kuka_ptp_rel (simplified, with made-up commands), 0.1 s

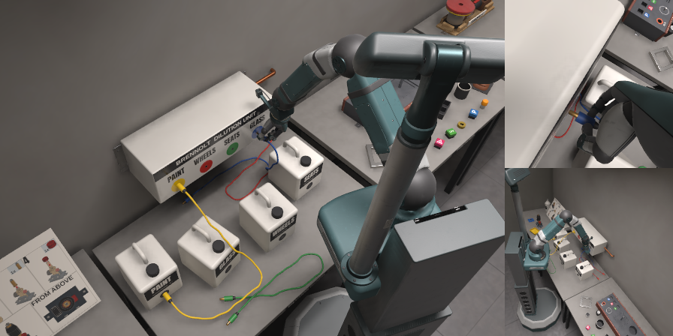R joints -21 40 110 20 97, 530 219 269, -2 63 -77, 29 -74 -61, 2, tips 16 35 106, 18 59 108, 6 45 63. Torso joints 824. Base. Camera -454 564 1469, 58 -18 -79, -30 -95 0

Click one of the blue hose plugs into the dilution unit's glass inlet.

PTP_REL {A1 0.04, A2 -0.45, A3 0.96, A4 -0.52, A5 -0.04}
GRIP(0.0)
